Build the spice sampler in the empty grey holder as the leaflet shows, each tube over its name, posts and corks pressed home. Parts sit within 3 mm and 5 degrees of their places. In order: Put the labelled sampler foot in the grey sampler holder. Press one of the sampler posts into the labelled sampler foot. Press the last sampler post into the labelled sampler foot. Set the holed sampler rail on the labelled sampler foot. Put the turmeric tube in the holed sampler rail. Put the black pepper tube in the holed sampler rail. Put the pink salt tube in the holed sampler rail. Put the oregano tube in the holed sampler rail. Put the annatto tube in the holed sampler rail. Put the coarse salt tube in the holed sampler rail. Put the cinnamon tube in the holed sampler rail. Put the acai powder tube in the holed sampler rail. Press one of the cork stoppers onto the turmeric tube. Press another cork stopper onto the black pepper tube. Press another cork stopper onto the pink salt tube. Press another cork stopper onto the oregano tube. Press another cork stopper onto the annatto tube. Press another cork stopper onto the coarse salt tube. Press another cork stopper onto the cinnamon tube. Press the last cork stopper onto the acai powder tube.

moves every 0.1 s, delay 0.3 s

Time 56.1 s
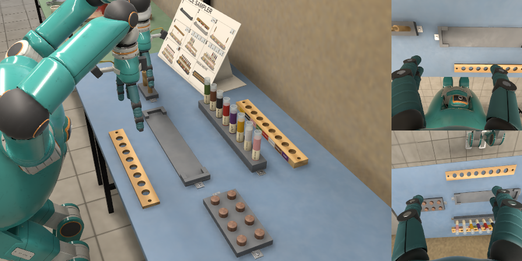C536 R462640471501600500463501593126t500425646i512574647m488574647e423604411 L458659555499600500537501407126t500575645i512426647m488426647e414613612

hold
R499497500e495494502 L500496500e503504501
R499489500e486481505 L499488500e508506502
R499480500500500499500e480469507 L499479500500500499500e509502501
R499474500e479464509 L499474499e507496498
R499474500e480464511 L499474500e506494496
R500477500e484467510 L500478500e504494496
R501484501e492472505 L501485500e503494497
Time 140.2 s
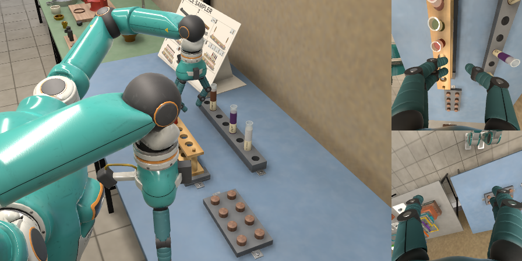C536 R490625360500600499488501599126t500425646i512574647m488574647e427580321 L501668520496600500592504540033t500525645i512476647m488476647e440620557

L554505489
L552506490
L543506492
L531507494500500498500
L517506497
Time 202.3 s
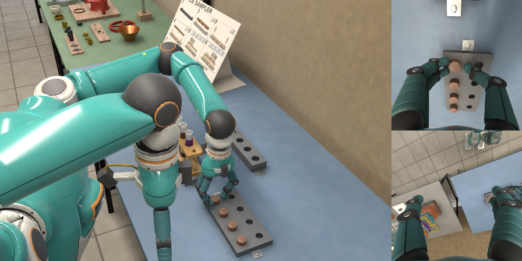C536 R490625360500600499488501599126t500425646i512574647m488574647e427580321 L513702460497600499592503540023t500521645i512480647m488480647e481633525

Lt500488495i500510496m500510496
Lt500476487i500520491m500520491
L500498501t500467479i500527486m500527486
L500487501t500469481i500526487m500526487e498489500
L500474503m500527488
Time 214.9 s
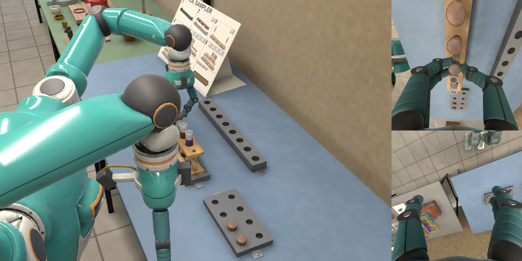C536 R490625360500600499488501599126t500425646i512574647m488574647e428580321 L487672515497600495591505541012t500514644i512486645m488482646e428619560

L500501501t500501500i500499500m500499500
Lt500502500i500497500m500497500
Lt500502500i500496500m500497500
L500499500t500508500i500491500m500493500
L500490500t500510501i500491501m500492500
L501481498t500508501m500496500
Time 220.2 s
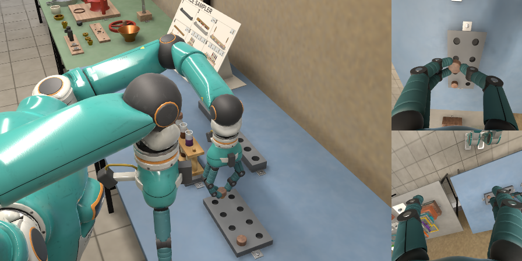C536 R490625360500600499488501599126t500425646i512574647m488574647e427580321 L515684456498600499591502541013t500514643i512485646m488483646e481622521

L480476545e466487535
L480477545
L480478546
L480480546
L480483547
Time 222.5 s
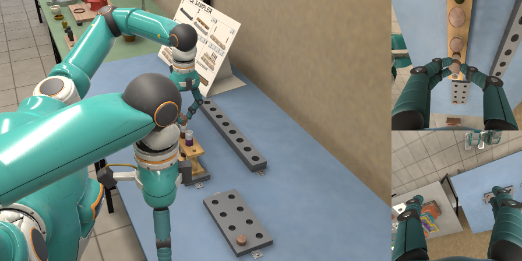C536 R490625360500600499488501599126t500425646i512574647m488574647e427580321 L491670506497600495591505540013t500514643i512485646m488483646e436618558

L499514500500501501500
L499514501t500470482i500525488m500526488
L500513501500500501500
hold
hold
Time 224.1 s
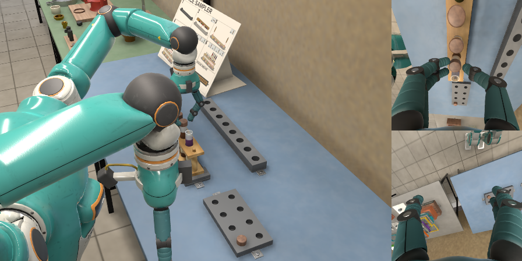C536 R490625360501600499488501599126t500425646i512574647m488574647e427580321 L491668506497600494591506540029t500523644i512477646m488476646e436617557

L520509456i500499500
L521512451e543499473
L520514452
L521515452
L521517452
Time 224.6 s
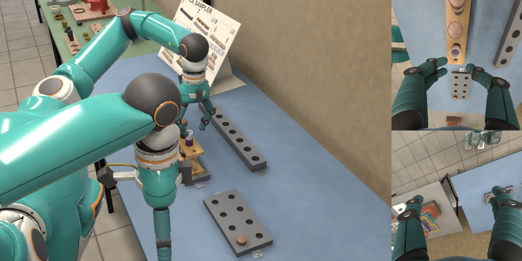C536 R490625360500600499488501599126t500425646i512574647m488574647e427580321 L500670487496600496591505540035t500527645i512475646m488474646e456617547

L521516452500500499500
L520516453
L520517453e528505457
L521518453
L521518454501500499500
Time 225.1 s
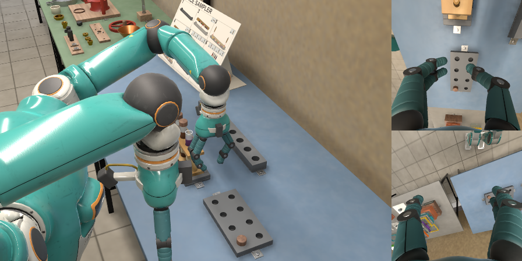C536 R490625360500600499488501599126t500425646i512574647m488574647e427579321 L512679461496600497591504540035t500527645i512474646m488474646e477620527

L520519454
L520520455
L518521458
L514520467501500499500
L510517478
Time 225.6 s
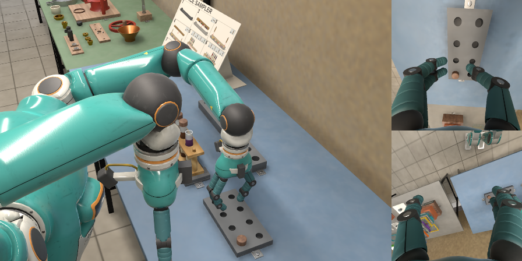C536 R490625360500600499488501599126t500425646i512574647m488574647e427579321 L524689436497600498591504540035t500527645i512474646m488474646e489626501

L505511488
L502506495
L501503499
hold
hold
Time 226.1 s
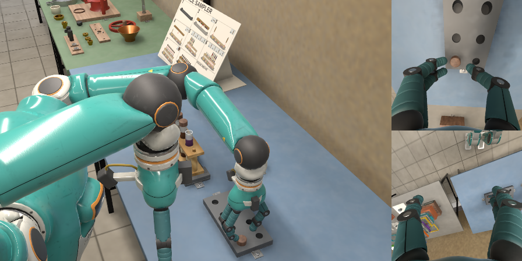C536 R490625360500600499488501599126t500425646i512574647m488574647e427579321 L529696425497600500591503540035t500527645i512474646m488474646e492631488

hold
hold
L500506500
L499511500500500501500t500496500i500504500m500503500
L499513500i500505500m500504500
L500511500t500496500
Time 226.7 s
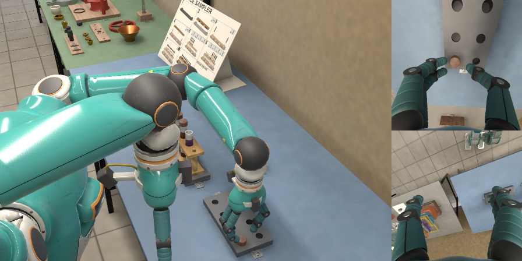C536 R490625360501600499488501599126t500425646i512574647m488574647e427579321 L529698425498600499591502540035t500527645i512474646m488474646e492632489

L500507500t500496500i500505500m500504500
Lt500496500i500505500m500504500
Lt500496500i500505500m500504500
Lt500496500i500505500m500504500
Lt500496500i500505500m500504500
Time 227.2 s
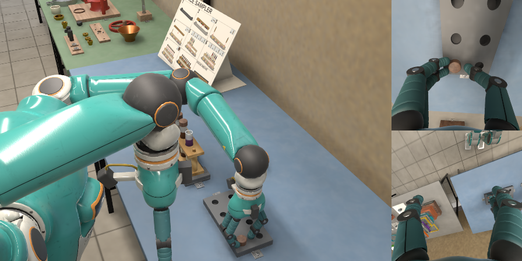C536 R490625360500600499488501599126t500425646i512574647m488574647e427579321 L529702425497600499591503540024t500521645i512481646m488479646e492634488

Lt500496500i500505500m500504500
Lt500494498i500505498m500504499
L501498500t500481491i500514493m500514494
L501491501t500470483i500523488m500524489
L499483503t500469481i500525488m500526488
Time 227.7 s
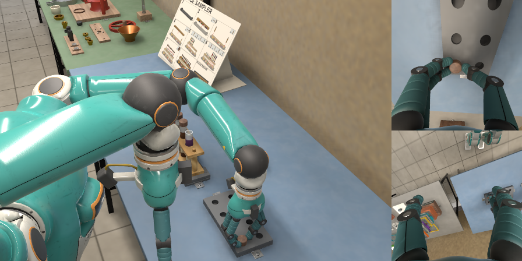C536 R490625360500600499488501599126t500425646i512574647m488574647e427579321 L529702425497600499591503540017t500517646i512485647m488482647e492634488

L494477513t500469481i500525488m500526488
L489475525
L485475536t500470482m500527487
L482475542
L480476544
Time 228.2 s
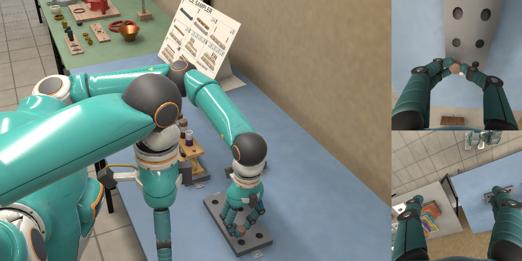C536 R490625360500600499488501599126t500425646i512574647m488574647e427579321 L527693431497600499591503540012t500514644i512487645m488483646e491629495

L480477545
L480478545
L480478546e475485542
L480479546
L480479546
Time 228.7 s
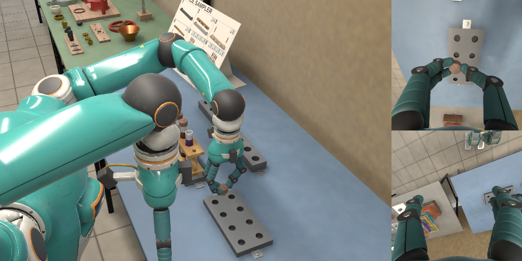C536 R490625360500600499488501599126t500425646i512574647m488574647e427579321 L515680455497600499591503540012t500514644i512487645m488483646e481621520

L480479546
L480481547
L480483546
L480485545
L484491537e467496522
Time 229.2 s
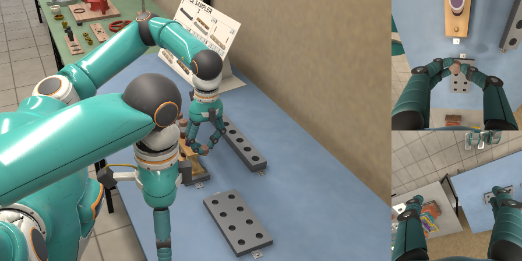C536 R490625360501600499488501599126t500425646i512574647m488574647e427580321 L503669480497600498591503540012t500514644i512487645m488483646e463616541

L488497527
L494502515
L498504507
hold
L500501500
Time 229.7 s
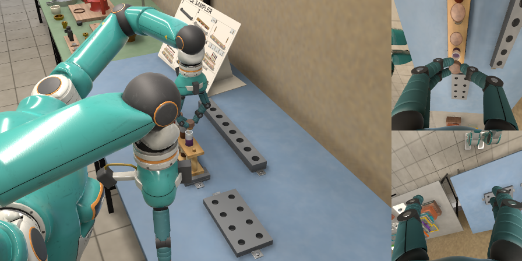C536 R490625360500600499488501599126t500425646i512574647m488574647e427580321 L495665497497600498591504540012t500514644i512487645m488483646e447615552

hold
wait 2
L500504500498500500500
L499509501496500500500
L499511501
L499510500
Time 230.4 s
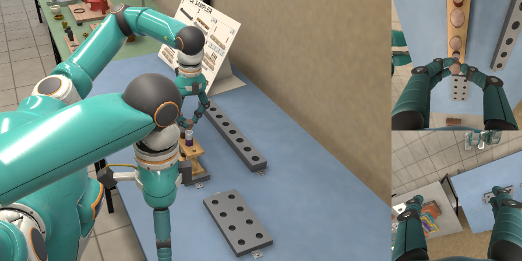C536 R490625360500600499488501599126t500425646i512574647m488574647e427580321 L495666497496600498591504540012t500514644i512487645m488483646e447615552

L500510500
L500511500
L500512500
L500514501t500471484i500524489m500528487
L500514501t500470482i500524488m500526488
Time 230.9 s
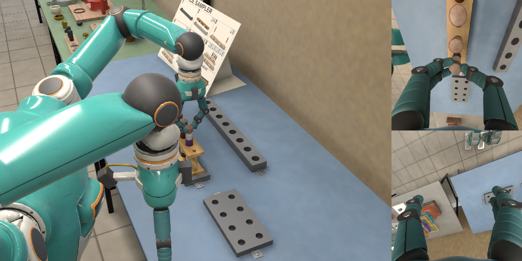C536 R490625360500600499488501599126t500425646i512574647m488574647e427580321 L495671497496600495591505540012t500514644i512487645m488483646e446617554

L501501501500500500500
hold
hold
hold
hold
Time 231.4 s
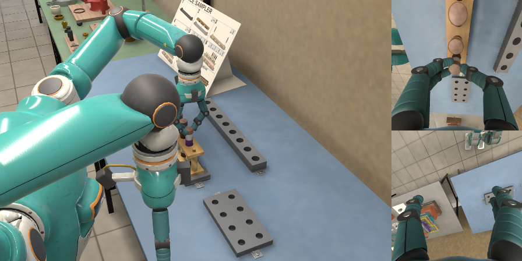C536 R490625360500600499488501599126t500425646i512574647m488574647e427580321 L495672497497600495591505540012t500514643i512487645m488482646e445618554

L501502500t500472484i500523489m500525489
L501501500t500486494i500512496m500513496
Lt500501500i500500501m500500501
Lt500502500i500498500m500499500
Lt500502500i500497500m500497500
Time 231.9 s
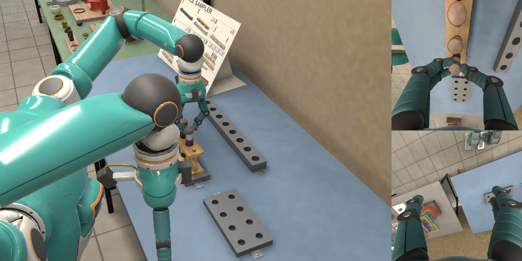C536 R490625360501600499488501599126t500425646i512574647m488574647e427580321 L495672497497600495591505540012t500514643i512487646m488482646e446618554

Lt500503499i500496499m500497499
L500498500t500501500i500498500m500499500
L500486500t500510501i500487500m500491500
L500472498t500515502i500483501m500487501
L501461490t500515501m500489500
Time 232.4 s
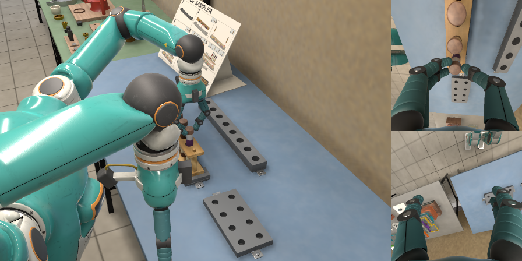C536 R490625360500600499488501599126t500425646i512574647m488574647e427580321 L495672497497600495591505540020t500518644i512483646m488479646e446618554

L502455482t500510501i500492500m500493500
L503456472i500497500e520480479
L503463466
L502471469
L502480477
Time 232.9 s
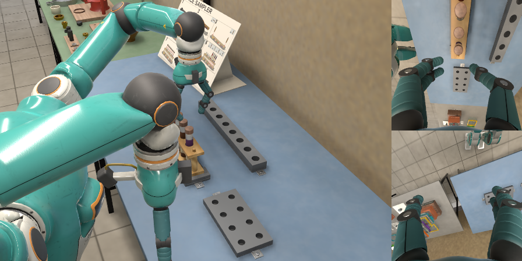C536 R490625360500600499488501599126t500425646i512574647m488574647e427580321 L496651490497600495592505540050t500534645i512467646m488467647e451611548

L501490488
L500497497
hold
hold
hold
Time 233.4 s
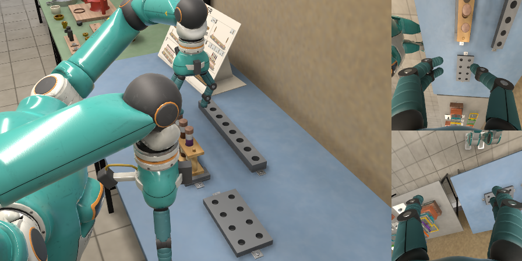C536 R490625360500600499488501599126t500425646i512574647m488574647e427580321 L497642480497600495591505540051t500535646i512467646m488466647e458606540

hold
L500501500
hold
hold
hold
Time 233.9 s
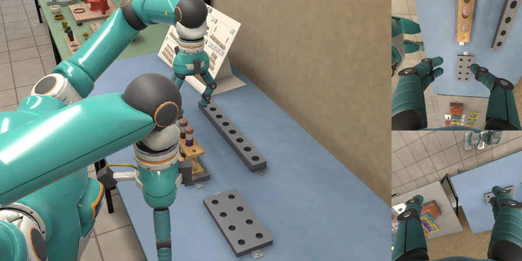C536 R490625360500600499488501599126t500425646i512574647m488574647e427580321 L497642480497600495592505540051t500535646i512467646m488466647e458606541

hold
hold
hold
hold
hold
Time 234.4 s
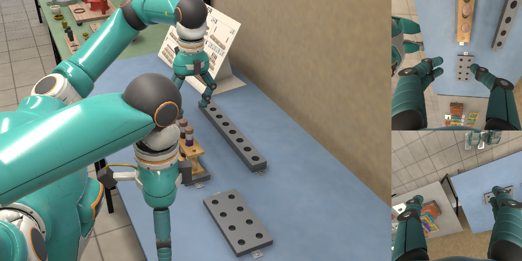C536 R490625360500600499488501599126t500425646i512574647m488574647e427580321 L497642480497600495592505540051t500535646i512467646m488466647e458606541

done
